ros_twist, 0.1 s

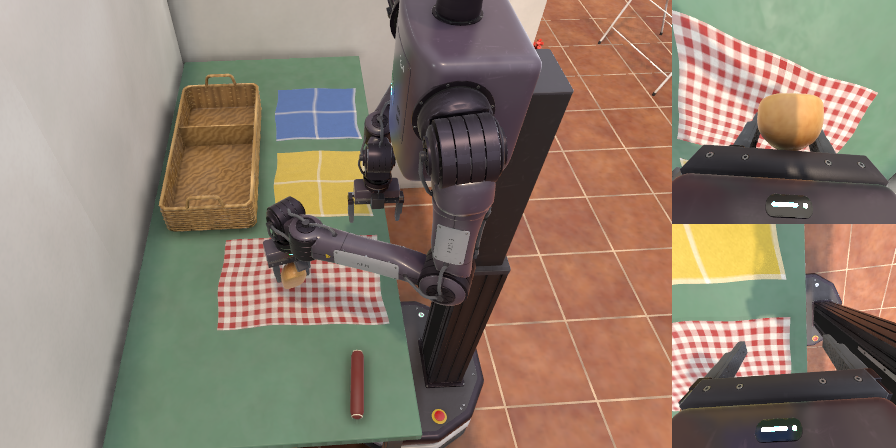R 138 -122 102, 0 0 -100, -100 0 0, 110. L 353 57 111, 0 0 -100, 97 25 0, 58. Base. Camera 284 781 1149, -3 -64 -76, -100 5 0

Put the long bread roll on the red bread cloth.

right_twist: {linear: {x: 0.000, y: -0.005, z: -0.001}, angular: {x: 0.00, y: 0.00, z: 0.00}}
right_gripper: {position: 0.110}
left_twist: {linear: {x: -0.036, y: -0.163, z: -0.113}, angular: {x: -0.02, y: -0.01, z: -0.78}}
left_gripper: {position: 0.057}
cmd_vel: {linear: {x: 0.000, y: 0.000}, angular: {z: 0.00}}
